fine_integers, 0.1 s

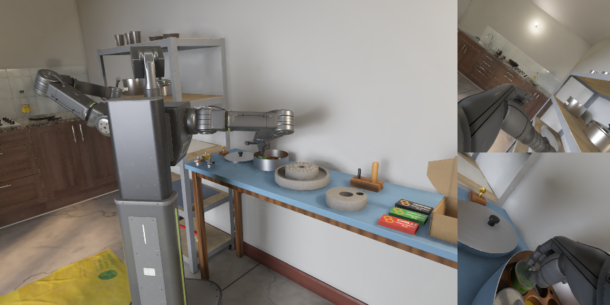R 525 -406 58, 32 -1 -95, 95 -3 32, 6, tips 11 32 104, 20 50 105, 6 51 106, -9 36 47, -18 35 43. L 474 383 423, 99 -4 -15, -5 -100 -6, 81, tips 13 10 103, 18 -89 104, 3 -89 105, -11 -90 102, -24 -88 86. Base. Camera -1121 -517 556, 94 17 -28, 16 -99 -5
52487,-40609,5793,20742,20082,3287,612,1141,3154,10430,1976,4960,10457,579,5093,10558,-874,3594,4727,-1821,3492,4285,47422,38260,42304,-23728,1264,-20362,8060,1263,1030,10331,1775,-8899,10427,333,-8948,10526,-1056,-9013,10209,-2363,-8789,8573,0,0,0

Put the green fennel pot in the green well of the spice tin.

52458,-40598,5191,20746,20063,3270,0,1180,4028,10111,1932,4692,10344,554,4564,10341,-902,3537,4685,-1776,3443,4332,47432,38286,42291,-23722,1262,-20365,8060,1263,1028,10332,1775,-8899,10427,333,-8947,10526,-1056,-9014,10208,-2363,-8788,8574,-12,-2,0
